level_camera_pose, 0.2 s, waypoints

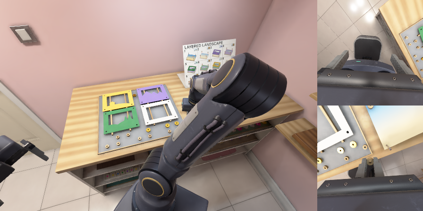R 166 578 439, -1 100 0, 100 1 -6, 16. L -362 400 105, 0 100 0, 43 0 90, 110. Base. Head -64 48. Camera 691, 0 74 67, 100 0 0
R542645360499600500600501494016 L410600276500600500543500590110 B500500500 E500500

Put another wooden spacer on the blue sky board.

R553645362500600500599500489000 E501500
